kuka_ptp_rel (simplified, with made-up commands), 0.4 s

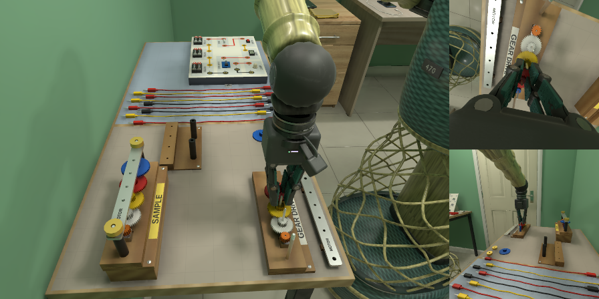R joints 108 5 72 95 -73 -72 2, 646 227 82, 0 0 -100, 99 -13 0, 14. Torso joints 551. Camera 817 577 499, -14 -75 -65, -98 18 1

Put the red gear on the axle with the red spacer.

PTP_REL {A1 -0.23, A2 -0.04, A3 -0.20, A4 -0.19, A5 -0.07, A6 0.16, A7 -0.66}
GRIP(26.1)
